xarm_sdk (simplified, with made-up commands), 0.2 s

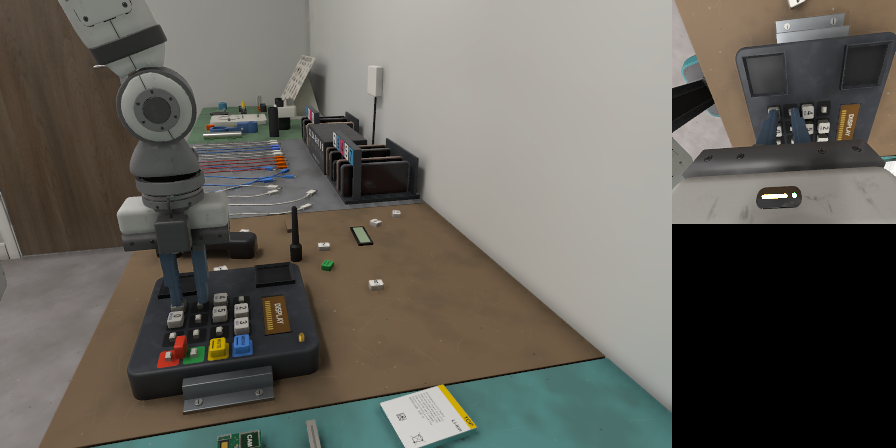R 397 -33 56, 0 1 -100, 97 -23 0, 19. Base. Camera 370 -506 339, 39 83 -40, 90 -43 0
arm.set_servo_cartesian([397.4, -32.5, 56.0, -179.9, -0.4, 76.5])
arm.set_gripper_position(147)
base.move(0.0, 0.0, 0.0)

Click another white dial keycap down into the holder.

arm.set_servo_cartesian([396.4, -32.4, 51.8, -180.2, -0.4, 76.5])
base.move(0.2, 0.0, 0.0)
